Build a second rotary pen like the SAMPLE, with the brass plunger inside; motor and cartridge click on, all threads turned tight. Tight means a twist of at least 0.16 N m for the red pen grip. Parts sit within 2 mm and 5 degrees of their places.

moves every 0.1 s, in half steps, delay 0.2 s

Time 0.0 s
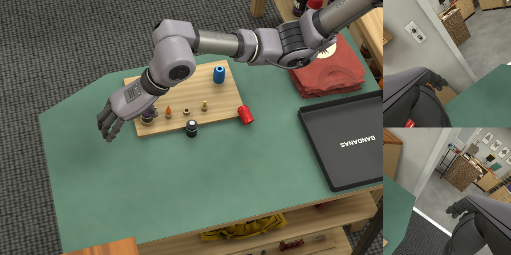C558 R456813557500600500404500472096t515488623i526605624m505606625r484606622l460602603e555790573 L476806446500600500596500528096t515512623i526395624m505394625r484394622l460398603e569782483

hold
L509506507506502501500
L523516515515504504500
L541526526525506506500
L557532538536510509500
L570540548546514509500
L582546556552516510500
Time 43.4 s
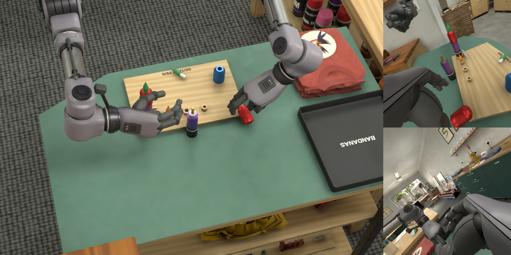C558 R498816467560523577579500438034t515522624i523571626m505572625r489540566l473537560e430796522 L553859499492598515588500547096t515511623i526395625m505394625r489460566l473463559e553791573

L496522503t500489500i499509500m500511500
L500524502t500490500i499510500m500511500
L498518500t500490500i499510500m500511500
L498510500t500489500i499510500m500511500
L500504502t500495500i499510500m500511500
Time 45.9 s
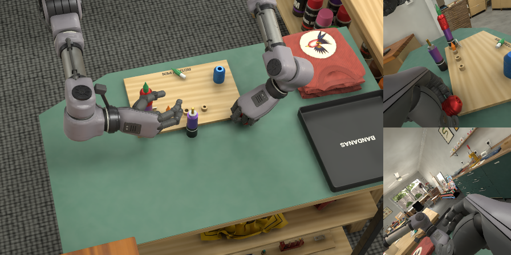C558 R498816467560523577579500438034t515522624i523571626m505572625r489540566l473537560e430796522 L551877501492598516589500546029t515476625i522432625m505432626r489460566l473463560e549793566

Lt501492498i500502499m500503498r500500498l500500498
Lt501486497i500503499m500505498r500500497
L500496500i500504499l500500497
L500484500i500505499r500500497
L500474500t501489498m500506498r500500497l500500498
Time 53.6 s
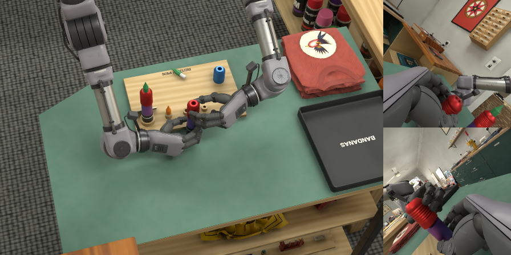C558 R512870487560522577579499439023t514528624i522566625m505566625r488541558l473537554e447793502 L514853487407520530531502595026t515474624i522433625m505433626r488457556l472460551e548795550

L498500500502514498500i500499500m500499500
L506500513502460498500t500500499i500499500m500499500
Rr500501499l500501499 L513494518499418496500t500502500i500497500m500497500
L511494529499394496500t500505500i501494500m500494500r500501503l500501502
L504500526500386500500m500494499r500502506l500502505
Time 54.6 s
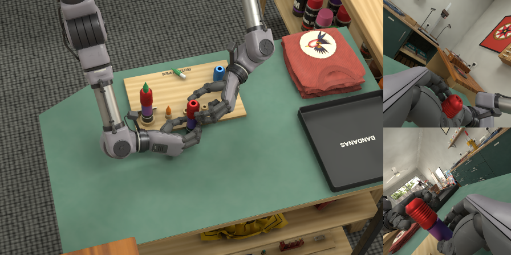C558 R512870487560523577579500439023t514528624i522566625m505566625r488543555l472539551e447793502 L515854489416523451450501587039t515480624i523426625m505426625r489460564l473462558e535784589

L490500504502444500500t500496500i500504500m500505500
L493496497502480500500t499500500i500501500m500501500
L503496493498522500500t500492498i500504499m500503499r500499499l500500499
L511502494498558500500t502483495i499508498m500507497r500500497l500500497
Rt509545475i498476490l500501500 L521506493500578500500t503479493i499511497m500509496
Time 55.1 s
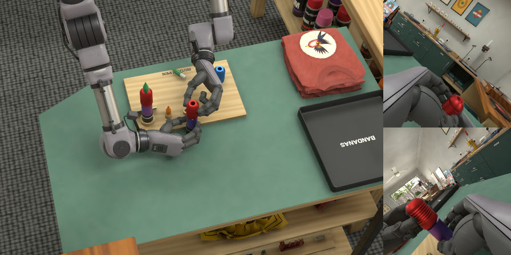C558 R512870487560523577579500439023t514528624i522566625m505566625r488543555l472539551e447793502 L514853489446524419417500555030t515475624i522431626m505430625r489460566l473462559e524781591

L517504489500590500500t502480494r500500497
L510502486502602500500t501480494i499513497m500510497r500500497l500500498
L505498481502608498500l500500498
R498502500 L503496479502614498500t501483495i499511497m500508497r500500498
L496496476502618498500t501493498i500504499m500504499r500499500l500500501
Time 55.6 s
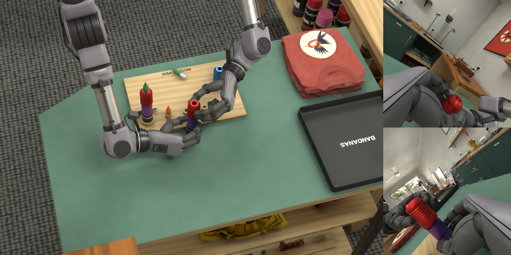C558 R512870487560523577579500439023t516528624i522566625m505566625r488543555l472540551e447793502 L515854488405523479478501598026t515473624i522431625m505432625r489460561l473462556e544790576

L491496479502614498500t501500500i500499500m500500499r500500502
L488496486500582500500t501500500m500499500r500500502
L491498495500536500500t501500500i500499500
L500500512500472500500t501500500i500499500m500499500
L509498519500420500500t501502500i500498500m500498500
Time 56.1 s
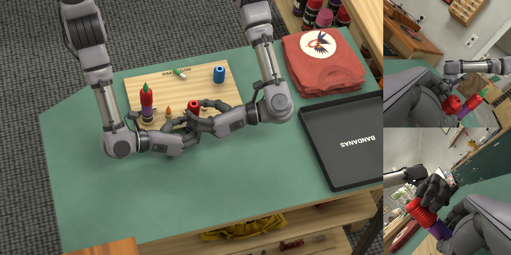C558 R512870486560523577579499439023t516528624i522566625m505565625r488543555l472540551e447793502 L514853486422524557559500581030t515475624i523430625m505430625r489460562l473462556e547795538

L511498529500392500500t500504500i500496500m500496500
L502500528498386502500t500503500
L497504523498382502500i500498500
L496508523498386502500t499501500m500499500r500500502l500500502
L491508520500396502500t499497501i500501500m500503501r500500504l500500503
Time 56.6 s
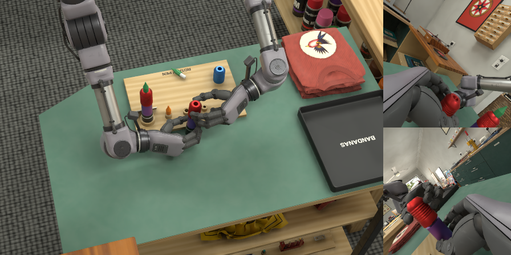C558 R512870487560523577579500439022t517528624i522566625m505565624r488543555l472540551e447793502 L515853488404524489489501599037t516478624i523425626m505426625r489460562l473462556e543789580

L488504514502408502500m500504501
L487500508502416502500t500496500m500505500
Rt505546475m500478489 L491498506502440500500t500499499i500502499m500501499
L494496501t501493498i500505499m500503498r500500499l500500499
L501498496498518500500t501485496i499509498m500508497r500500497l500500497
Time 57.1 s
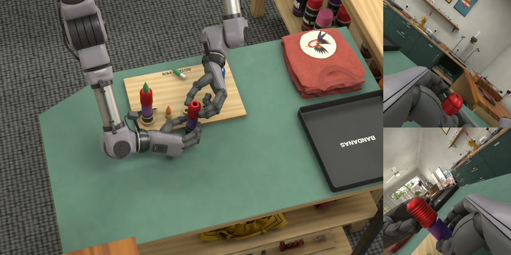C558 R512870487560523577579500439022t517528624i522566625m505565624r488543555l472540551e447793502 L514854489443524421419500558032t515475624i523426626m505429626r489460566l473462559e523781591

L511504494498556500500t502479494i499511498m500511497
L521506493500578500500r500500497
L519504489502588500500t502481494i499510498r500500497l500500498
L508502487502600500500t501481494l500500498
L505498481502608498500r500500497l500500498
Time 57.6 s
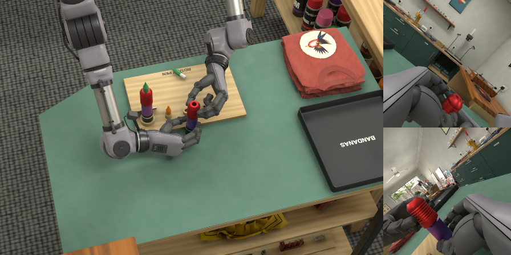C558 R512870487560523577579500439022t516528624i522566625m505565624r488543555l472540551e447793502 L515854489420523445443501582026t516471624i523429625m505431625r489460562l473462556e537785587

L503496479502614498500t501483495i499509498m500509497l500500498
L497496478502616498500t501492498i500504499m500504499r500500499l500500499
L490496477502616498500t501500500i500499500m500501500r500500502l500500501
L487496484502586500500t501501500m500499500r500500502
L491498493i500499500
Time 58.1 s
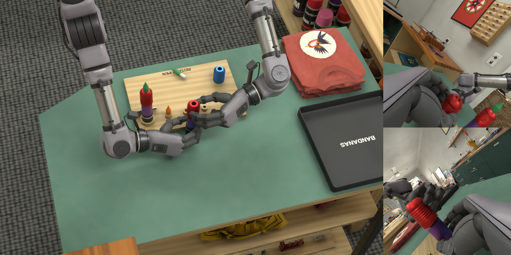C558 R512870487560523577579500439023t515528624i522566625m505565624r488543555l472540551e446793503 L515854488410525536537500593027t514472624i523429625m505430625r489460559l473462554e548795548

L500502512500478500500t501500500i500499500m500499500
L507498517498424500500t501501500i500498500m500498500
L510496527498394500500t501502500i500497500m500497500
L504500528498384502500t500502500i500498500
L497504523498386502500i500501500
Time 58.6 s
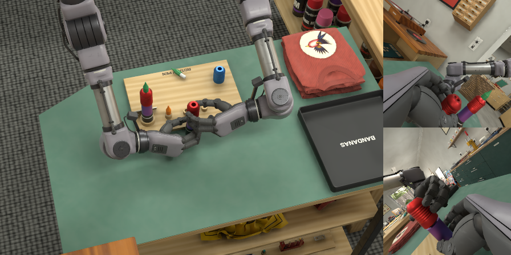C558 R512870486560523577579500439022t515528624i522566625m505565624r488543555l472540551e447793502 L515853487408525529530500595032t515474624i523427625m505427625r489460561l473462555e547794563

L494508523500386502500t500503500r500500501l500500502
L493506521500394502500t499498500m500504500r500500505l500500505
L490504516500408502500t500497500i500503500m500505500
L487500510500414502500i500499500m500505500
L489500506502436502500m500505500
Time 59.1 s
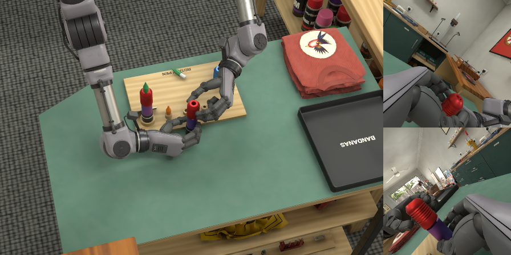C558 R512870487560523577579500439022t515528624i522566625m505565624r488543555l472540551e447793502 L515854489423524441440501580034t515476624i523427625m505428625r489460564l473462558e531783590

L494498499t500497499i500501500m500502499l500500499
L501496494500514500500t501488497i499506499m500505498r500500497l500500497
L509500494498552500500t502479494i499511498m500509496
L519506493498574500500r500500497
L519504489500588500500t502480494i499509498m500511496r500500497l500500498
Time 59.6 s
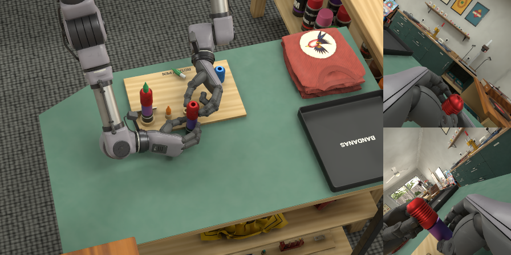C558 R512870486560523577579500439022t515528624i522566625m505565624r488543555l472540551e447793502 L514854489440524424421500562028t515472623i523429625m505430625r489460564l473462558e528782591

L510502484502600498500m500511497l500500498
L505498481502608498500i499510498r500500497l500500498
L505492479502614498500t502481494i499509498l500500498
L499494478504616497500t501491498i500504500m500505499r500500499l500500499
L488500476502618498500t501500500i500499500m500500499r500500501l500500501
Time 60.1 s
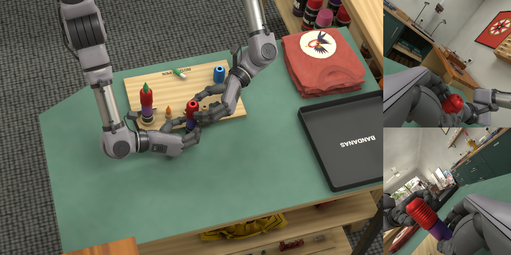C558 R512870487560523577579500439023t515528624i522565625m505565624r488543555l472540551e446793502 L515854488403524494494502600026t515472624i523430625m505431625r489460560l473462555e547792569

L485500482502590500500t501501500r500500502
L489498494502546500500i500499500m500499500
L495500507502514500500t501500500i500499500
Li500498500m500498501
Lt501502500i500497500m500497500
